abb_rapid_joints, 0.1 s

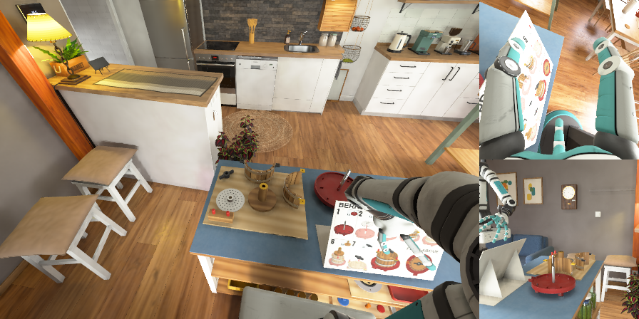R joints 11 -3 141 -68 57 -110, 376 -259 322, 0 -79 -61, -84 33 -43, 158, tips 0 -90 147, 85 -28 147, 53 73 147, -53 73 147, -85 -28 147. Torso joints 726. Base. Camera 23 198 878, 71 13 -69, 18 -98 0
MoveAbsJ [10.6,-3.4,140.7,-68.3,56.7,-110.1], vmax, fine, tool0;
g_MoveTo 158.1;
Set_thumb [0.0,-89.8,146.7];
Set_index [85.5,-27.9,146.7];
Set_middle [52.8,72.8,146.7];
Set_ring [-52.8,72.8,146.7];
Set_little [-85.5,-27.9,146.7];
Set_torso [726.1];
Set_base [0.0,0.0,0.0];

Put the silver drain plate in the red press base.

MoveAbsJ [10.5,-3.6,140.8,-68.3,56.8,-110.0], vmax, fine, tool0;
Set_base [11.4,-20.4,2.5];
